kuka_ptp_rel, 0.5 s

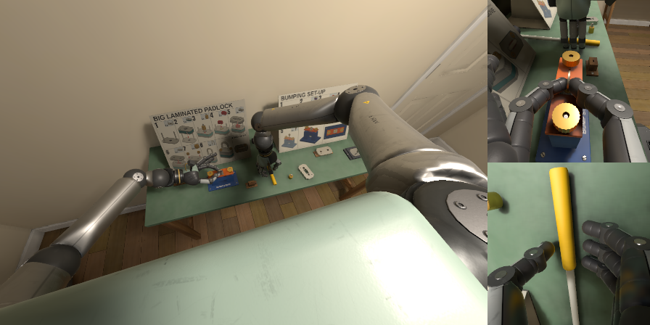R joints 75 32 -111 87 -75 -12 61, 466 -258 872, -12 -21 -97, 6 97 -22, 32, tips 0 -26 144, 23 24 146, 0 24 146, -23 22 145. L joints 28 35 -51 83 -49 23 106, 482 -2 953, 1 -95 -31, -100 0 -4, 0, tips 0 8 145, 23 -82 143, 0 -7 146, -23 -91 139. Torso joints 888. Base. Head -16 58. Camera 120 -20 1600, 50 -15 -85, -28 -96 0

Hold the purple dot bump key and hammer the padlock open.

R: PTP_REL {A1 2.80, A2 0.14, A3 -2.39, A4 2.22, A5 0.48, A6 1.76, A7 1.78}
R: GRIP(32.9)
R: SET_middle({middle_x 0.0, middle_y -1.9, middle_z -0.2})
R: SET_ring({ring_x 0.0, ring_y -1.9, ring_z 0.7})
L: PTP_REL {A1 -0.09, A2 0.06, A3 0.04, A4 0.19, A5 0.04, A6 -0.08, A7 0.04}
